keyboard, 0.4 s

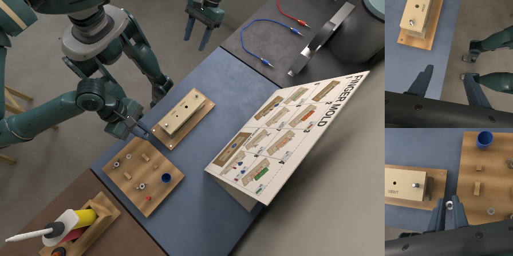R -161 588 194, 41 89 -17, -40 1 -92, 14. L -3 522 500, -33 87 -37, -74 0 67, 56. Base. Camera 672, -2 94 34, 100 2 0

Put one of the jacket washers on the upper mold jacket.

R> d61 r26 w59 q5 x6
